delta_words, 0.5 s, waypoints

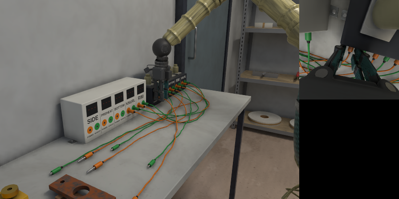R 53 377 1178, -1 100 1, 54 -1 84, 24. Camera 433, 0 32 95, 100 1 0

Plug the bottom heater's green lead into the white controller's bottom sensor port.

R right 7 up 27 near 12 tipaway 0 open 32
